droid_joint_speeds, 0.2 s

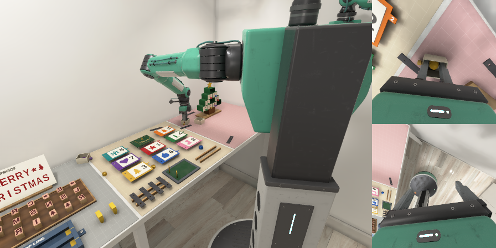R joints 129 58 -107 112 -66 98 -128, 492 -303 1245, 0 0 -100, 0 -100 0, 110. L joints 82 56 -119 76 94 -54 105, 598 491 790, 0 1 -100, 100 -9 0, 28. Torso joints 699. Base. Camera -631 201 1366, 88 20 -43, 20 -98 -6

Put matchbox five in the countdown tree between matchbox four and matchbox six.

[0.00, 0.00, 0.00, 0.00, 0.00, 0.00, 0.00, 0.00, 0.00, 0.00, 0.00, 0.00, 0.00, 0.00, 0.00, 0.64, 0.000, 0.000, 0.000, 0.00]
